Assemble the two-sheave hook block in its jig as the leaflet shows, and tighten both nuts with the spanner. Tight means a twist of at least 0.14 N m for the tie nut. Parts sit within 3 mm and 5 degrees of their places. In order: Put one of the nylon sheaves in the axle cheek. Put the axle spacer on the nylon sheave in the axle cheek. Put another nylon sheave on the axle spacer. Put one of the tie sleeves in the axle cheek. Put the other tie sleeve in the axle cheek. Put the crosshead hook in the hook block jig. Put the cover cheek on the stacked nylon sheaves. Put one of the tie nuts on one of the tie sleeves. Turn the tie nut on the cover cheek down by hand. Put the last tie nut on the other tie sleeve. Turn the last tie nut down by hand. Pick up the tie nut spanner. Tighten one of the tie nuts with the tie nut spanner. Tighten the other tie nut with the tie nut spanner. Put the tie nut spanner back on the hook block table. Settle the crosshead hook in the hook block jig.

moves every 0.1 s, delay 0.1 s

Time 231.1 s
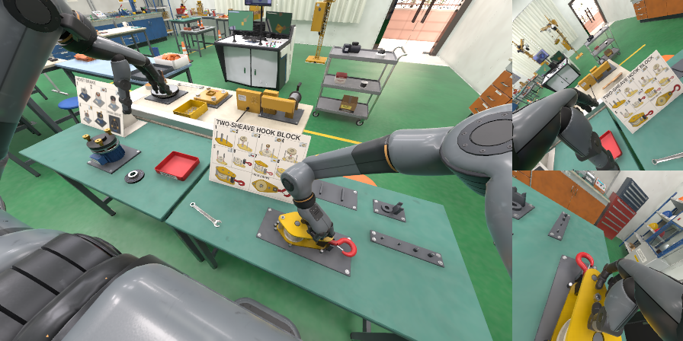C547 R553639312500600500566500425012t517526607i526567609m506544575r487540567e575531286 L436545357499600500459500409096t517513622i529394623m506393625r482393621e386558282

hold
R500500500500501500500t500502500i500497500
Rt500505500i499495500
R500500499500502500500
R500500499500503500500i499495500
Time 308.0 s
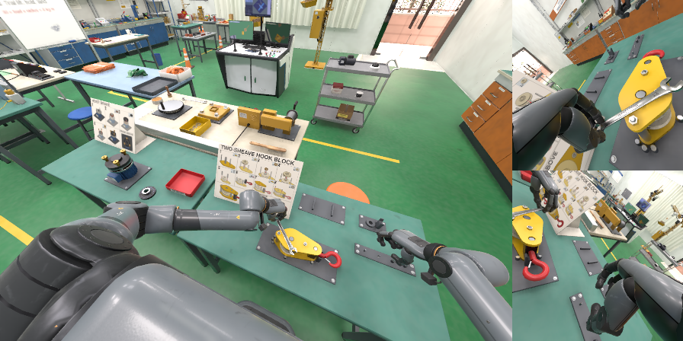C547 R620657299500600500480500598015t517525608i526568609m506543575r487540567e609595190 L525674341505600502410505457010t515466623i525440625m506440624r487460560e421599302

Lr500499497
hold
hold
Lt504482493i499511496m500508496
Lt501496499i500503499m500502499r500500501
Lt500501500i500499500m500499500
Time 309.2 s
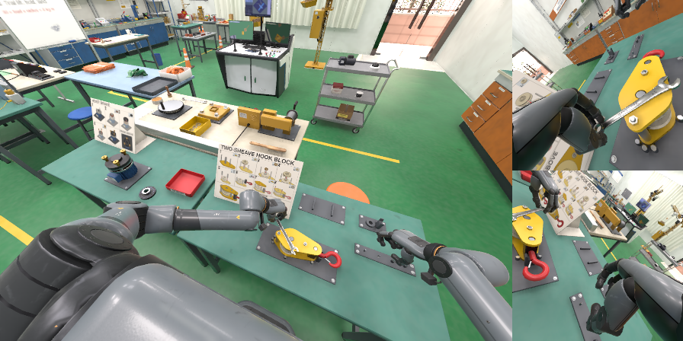C547 R620657299500600500480500598015t517525608i526568609m506543575r487540567e609595190 L525673341505600502410505457022t516472624i525434625m506434624r487459559e421599302

Lt500506500r500500506
Lt500501500
hold
Lr500500501
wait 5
L500500500500503500500t500497500i500503500m500503500
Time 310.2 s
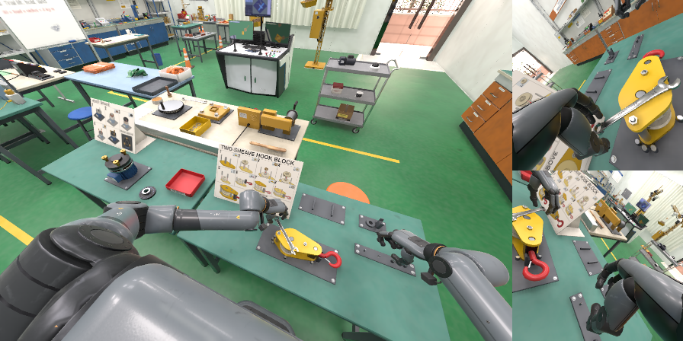C547 R620657299500600500480500598015t517525608i526568609m506543575r487540567e609595190 L525674341505600502410505457037t517480624i526427625m506426624r487460566e421599302

L500501500501506500500t501493499i500505499m500503499
L500501500501506500500t500498500i500502500m500502500
L500501500500505500500t501493499i500504499m500503499
L500500500500503500500t500502500i500499500m500500501
hold
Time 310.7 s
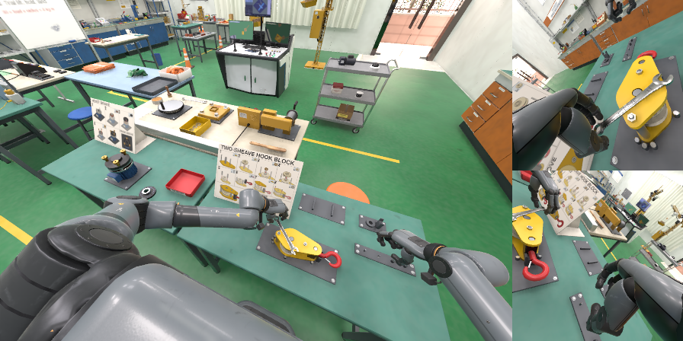C547 R620657299500600500480500598015t517525608i526568609m506543575r487540567e609595190 L525674341505600502406505465027t517474623i526431624m506430624r487460566e421597305

hold
hold
Lt500498500i500502500m500503499
L500500500500501500500t500496500i500505500m500506499
Lm500505500
Lt500497500i500505500m500504500
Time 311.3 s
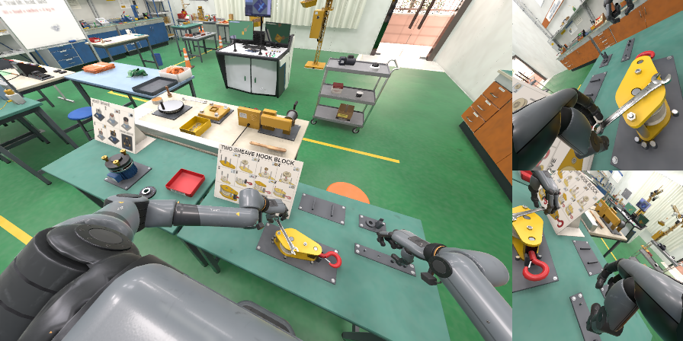C547 R620657299500600500480500598015t517525608i526568609m506543575r487540567e609595190 L525674341505600502406505466026t517475623i525433625m506433624r487460566e421596305

Lt500497500i500505500m500504500
Li500505500m500505500
Lt500497500i500505500
Lt500497500i500505500m500505500
Lt500499500i500505500m500505500
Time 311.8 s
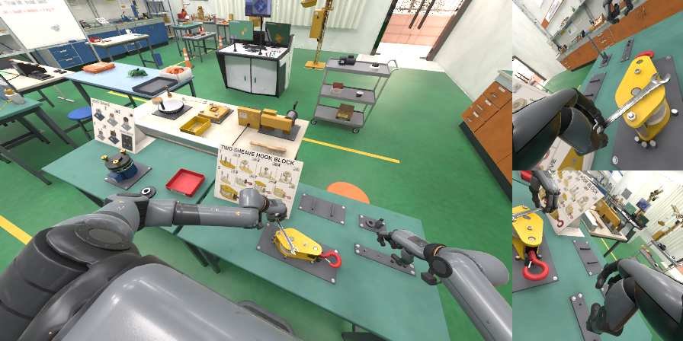C547 R620657299500600500480500598015t517525608i526568609m506543575r487540567e609595190 L525674341505600502406505466016t517471623i525439625m506439625r487460566e421596305

Li500501500m500501500
Lt501485496i499507497m500506497r500500499
Lt503469488i499514494m500512493r500500497
Lt505461481i498519491m500517490
Lt505463482r500500497
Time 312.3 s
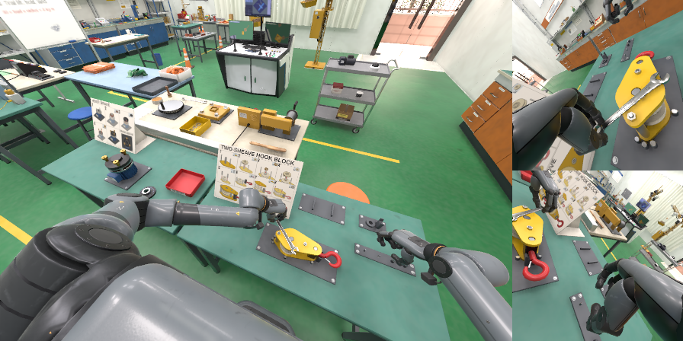C547 R620657299500600500480500598015t517525608i526568609m506543575r487540567e609595190 L525674341505600502406505466011t517469623i525441625m506441624r487460565e421596305

Lt505463482i498521491m500518491r500500497
hold
Lt505467485i498520492m500516492r500500497
Lt504473489i499516493m500513493r500500497
Lt504474490i499515494m500513494
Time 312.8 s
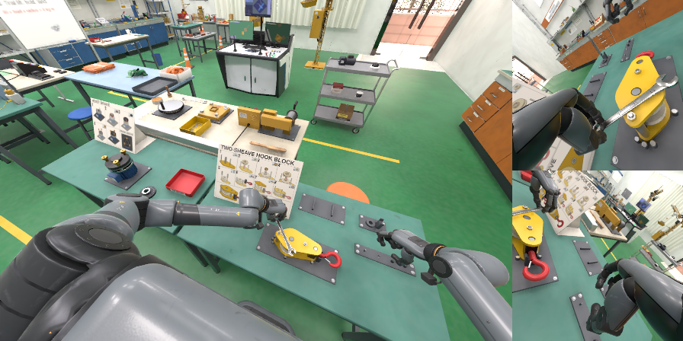C547 R620657299500600500480500598015t517525608i526568609m506543575r487540567e609595190 L525674341505600502406505466010t516468623i525441625m506441624r487460560e421596305

Lr500499497
hold
hold
L500493500r500499499
L500485499499499500500e496491505
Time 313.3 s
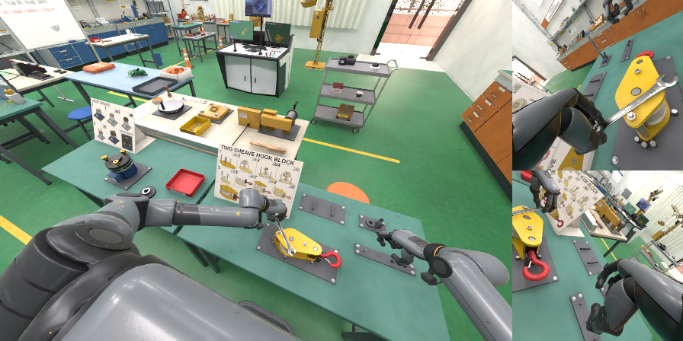C547 R620657299500600500480500598015t517525608i526568609m506543575r487540567e609595190 L525674341505600502406505466011t516469623i525442625m506441624r487459557e421596305

L497476498499497500500
L494471497500494500500
L491475494499489500500
L487484492499484500500t505471488i499516493r500499500
L485492491499481499500t506468486i499518492m500515492
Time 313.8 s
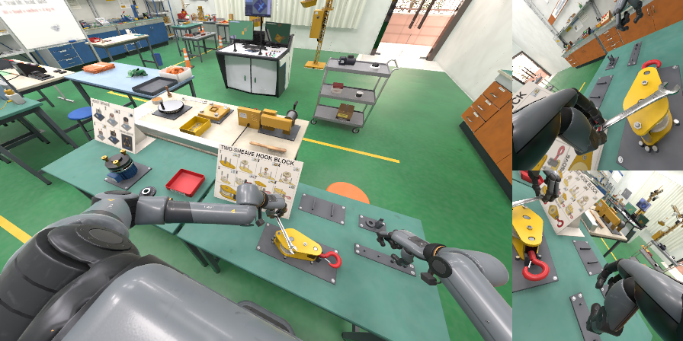C547 R620657299500600500480500598015t517525608i526568609m506543575r487540567e609595190 L522662339505600502411505455011t516469623i525442625m506441624r487458556e414594301

L485497491499479499500t507464483i498520491m500517491
L486501490499479499500t507463482i498521491m500518491
L487502489499479499500
L489503486499479499500i498521490m500516492e499517471
L490503485499479499500
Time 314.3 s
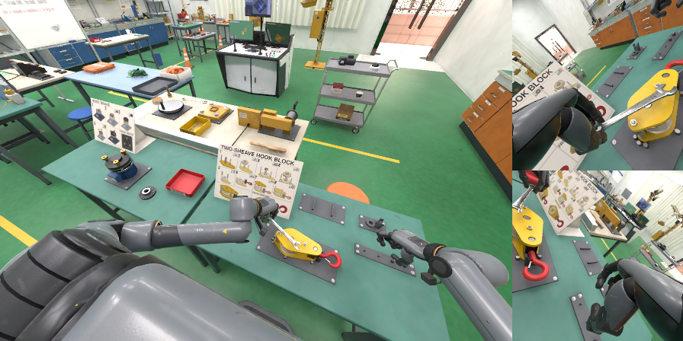C547 R621657299500600500480500598015t517525608i526568609m506543575r487540567e609595190 L514661334506600502434506425010t518468623i525441625m506443623r486457556e411603285

L492503483499479499500
L493503482499479500500
L494504481499479500500
L495504482499480499500
L496503485499484499500
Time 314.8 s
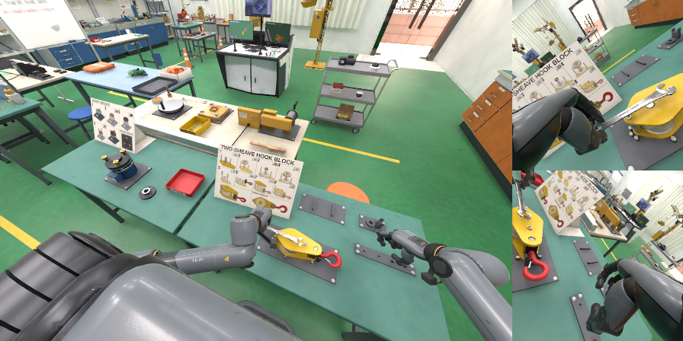C547 R621657299500600500480500598015t517525608i526568609m506543575r487540567e609595190 L510662324507600503468505405010t518468623i525441625m506443623r486457556e414612268

L497502489499489500500
L499502494500494500500
L500501498
hold
hold
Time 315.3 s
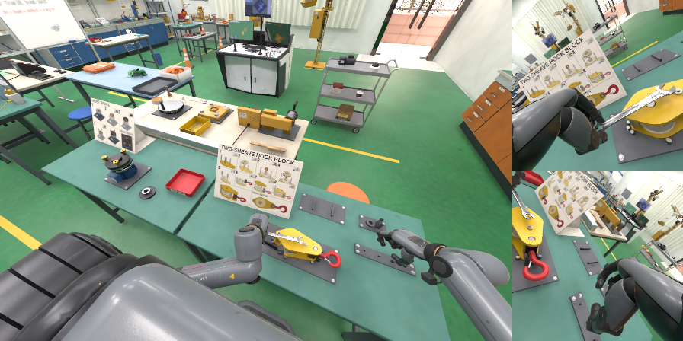C547 R620657299500600500480500598015t517525608i526568609m506543575r487540567e609595190 L509663320507600504482505402010t518468623i525441625m506443623r486457556e416614264

Li498522489r500504502
hold
Lr500504502
Li498522490r500502501
hold
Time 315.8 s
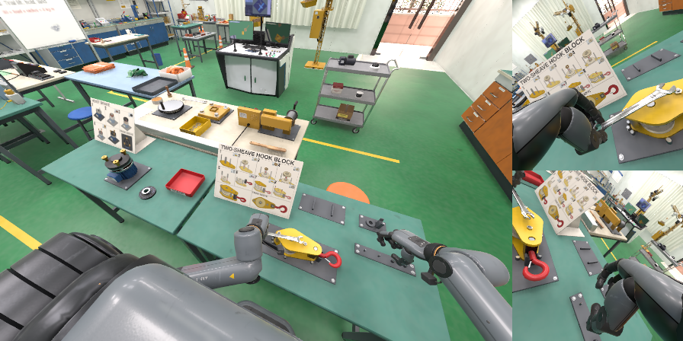C547 R620657299500600500480500598015t517525608i526568609m506543575r487540567e609595190 L509663320507600504482505402010t518468623i525441625m506443623r487461559e416614264

hold
hold
hold
hold
L500506498500502499500
L501512495500503499500e497497501
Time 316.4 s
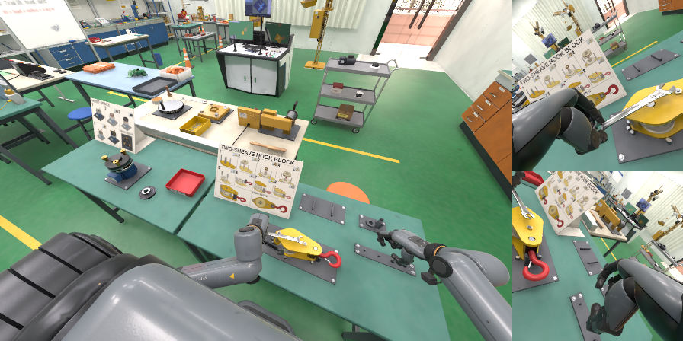C547 R620657299500600500480500598015t517525608i526568609m506543575r487540567e609595190 L509664320507600504481505402010t518468623i525441625m506443623r487462559e416614264

L501513496
L501509498
L500507499
L500507500
L500505500
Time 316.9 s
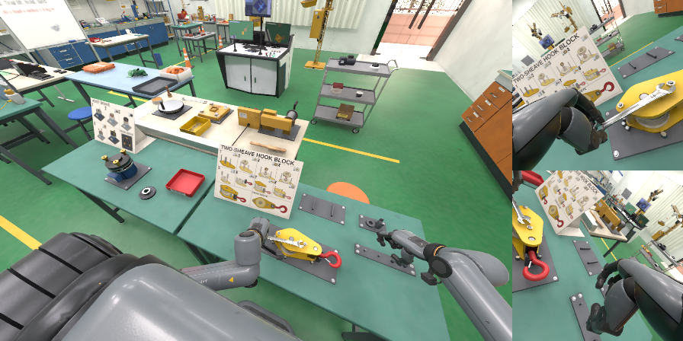C547 R620657299500600500480500598015t517525608i526568609m506543575r487540567e609595190 L509670319507600504479505402010t518468623i525441625m506443623r487462559e416614264

hold
hold
hold
L501498501
L502497501
L503498501500500501500
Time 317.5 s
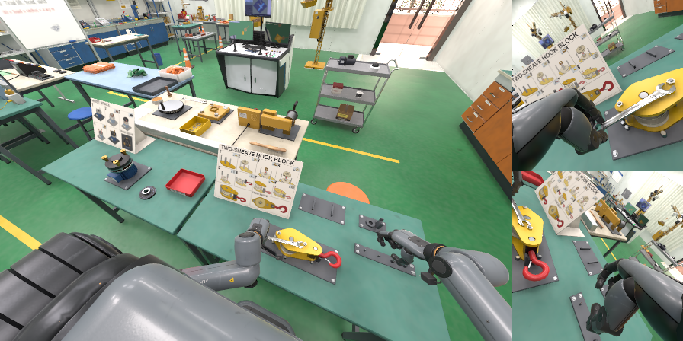C547 R620657299500600500480500598015t517525608i526568609m506543575r487540567e609595190 L510670319508600504479505402010t518468623i525441625m506443623r487462559e417614264

L503499500
L502498500
L501498499500500501500
L501499496500498501500
L500500493500496500500
